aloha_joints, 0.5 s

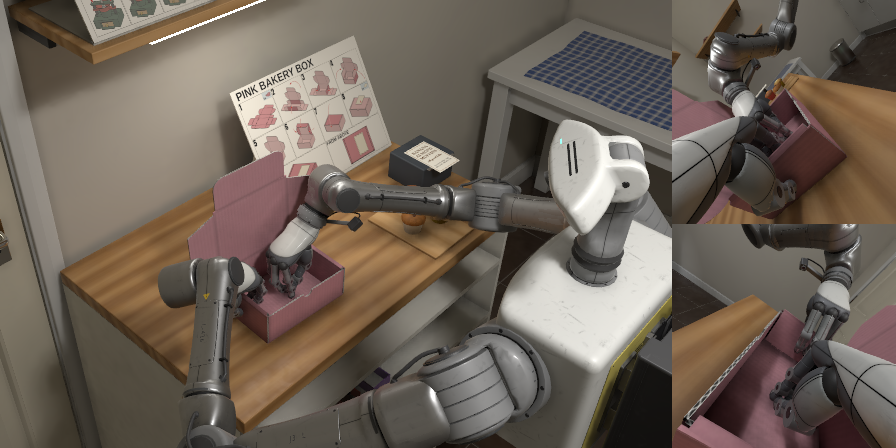R joints 51 29 -46 93 77 -68 -28, 640 -1 877, 0 7 -100, 8 99 7, 0, tips 18 46 130, 27 55 136, 7 53 134, -11 44 66. L joints 42 42 -34 101 87 -64 -51, 648 118 901, 21 -21 -95, 4 98 -20, 16, tips 17 -38 132, 25 -70 134, 6 -69 133, -11 -47 59. Torso joints 723. Base. Camera -236 875 2040, 51 -59 -62, -74 -67 3
[0.727, 0.732, -0.601, 1.757, 1.516, -1.124, -0.883, 0.15, 0.017, -0.038, 0.132, 0.025, -0.070, 0.134, 0.006, -0.069, 0.133, -0.011, -0.047, 0.059, 0.897, 0.511, -0.799, 1.620, 1.348, -1.187, -0.497, 0.00, 0.018, 0.046, 0.130, 0.027, 0.055, 0.136, 0.007, 0.053, 0.134, -0.011, 0.044, 0.066, 0.723, 0.000, 0.000, 0.000]

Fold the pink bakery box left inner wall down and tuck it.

[0.800, 0.718, -0.712, 1.759, 1.380, -1.199, -0.776, 0.00, 0.017, -0.045, 0.130, 0.024, -0.067, 0.133, 0.007, -0.065, 0.132, -0.011, -0.047, 0.061, 0.894, 0.505, -0.811, 1.602, 1.338, -1.184, -0.508, 0.00, 0.018, 0.046, 0.130, 0.029, 0.060, 0.137, 0.006, 0.053, 0.134, -0.011, 0.044, 0.065, 0.721, 0.000, 0.000, 0.000]
